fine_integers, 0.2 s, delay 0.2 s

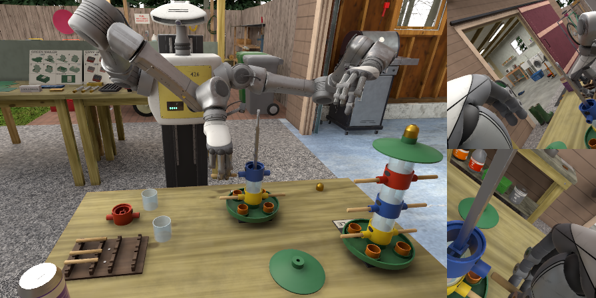R 588 69 140, 0 0 -100, 100 -7 0, 3, tips 17 39 134, 25 59 135, 6 58 135, -11 46 60. L 552 434 312, 29 -40 -87, -51 70 -50, 66, tips 12 -10 134, 25 -92 136, 7 -92 135, -11 -44 72. Base. Camera 1238 -66 513, -89 19 -41, 20 98 1
58848,6864,13994,22985,21397,-6,350,1670,3908,13372,2525,5917,13510,625,5837,13512,-1072,4638,5991,55182,43425,31220,-8942,27466,-7353,6571,1193,-1001,13400,2545,-9181,13554,724,-9202,13514,-1070,-4366,7151,0,0,0

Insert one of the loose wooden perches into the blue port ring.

58937,7847,14015,22650,21486,-381,0,1569,5707,12727,2356,5001,13123,577,4960,13089,-1067,4555,6057,55181,43406,31235,-8941,27466,-7349,6620,1201,-1012,13401,2544,-9197,13554,722,-9218,13516,-1069,-4364,7084,3,-1,3
